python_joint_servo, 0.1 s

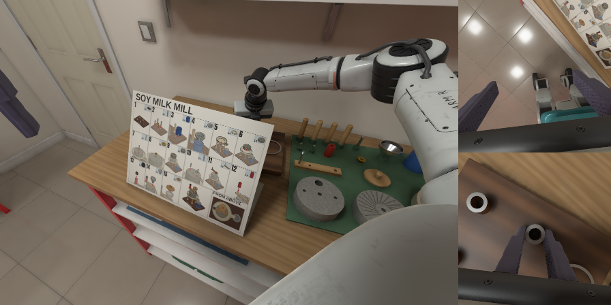R joints 103 48 -122 75 88 -58 54, 622 -407 46, 31 -14 -94, -42 -91 0, 31. L joints 146 27 -116 86 -43 98 -129, 416 145 373, 0 0 -100, 0 -100 0, 128. Torso joints 400. Base. Head -30 43. Camera 143 -41 494, 63 -37 -68, -50 -87 0
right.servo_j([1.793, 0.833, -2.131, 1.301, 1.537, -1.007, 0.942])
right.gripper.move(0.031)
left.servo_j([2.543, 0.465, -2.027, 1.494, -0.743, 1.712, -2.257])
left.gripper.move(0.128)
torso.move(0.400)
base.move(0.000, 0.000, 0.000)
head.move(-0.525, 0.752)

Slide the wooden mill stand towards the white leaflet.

right.servo_j([1.794, 0.838, -2.131, 1.306, 1.535, -1.009, 0.942])
right.gripper.move(0.050)
left.servo_j([2.545, 0.465, -2.027, 1.495, -0.743, 1.712, -2.256])
